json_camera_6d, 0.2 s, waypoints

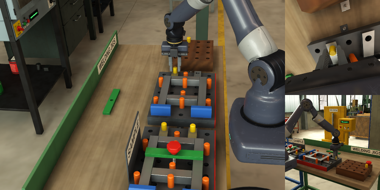R 145 -119 1595, 6 84 54, 98 4 -18, 24. Base. Camera 842, -6 -84 -54
{"arm": {"position": [0.145, -0.119, 1.595], "rotation": [0.171, -0.540, 0.824, 0.983, 0.042, -0.177], "gripper": 0.024}, "base": [0.000, 0.000, 0.000]}

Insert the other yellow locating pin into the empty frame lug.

{"arm": {"position": [0.143, -0.138, 1.582], "rotation": [0.171, -0.541, 0.823, 0.983, 0.041, -0.178], "gripper": 0.024}, "base": [0.000, 0.000, 0.000]}
